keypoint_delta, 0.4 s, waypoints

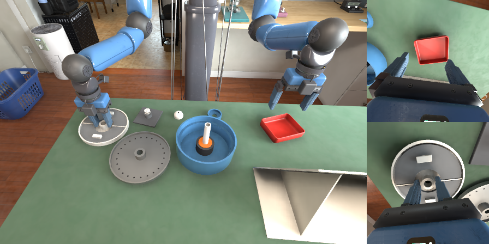R -292 497 459, 0 100 0, 100 0 -5, 38. L 346 402 452, 0 100 0, 100 0 -5, 94. Base. Camera 524, 0 73 68, 100 -1 0

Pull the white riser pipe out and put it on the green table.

R501495500492499501510499500 L500500500 B500500500
